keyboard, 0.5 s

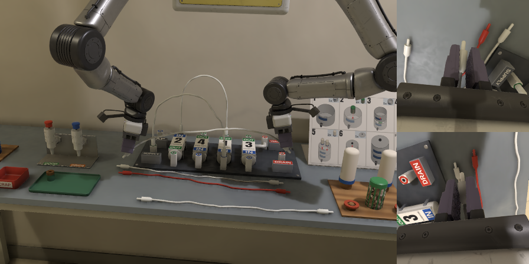R 292 515 1181, 25 97 -5, -19 0 -98, 12. L -218 558 1206, -25 97 -4, -13 0 99, 13. Base. Camera 678, 1 38 92, 100 -2 0

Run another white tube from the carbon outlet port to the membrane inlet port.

R> a9 r25 w52 i4 e4 j18 x12 L> d39 r25 w49 i4 q5 l18 x13
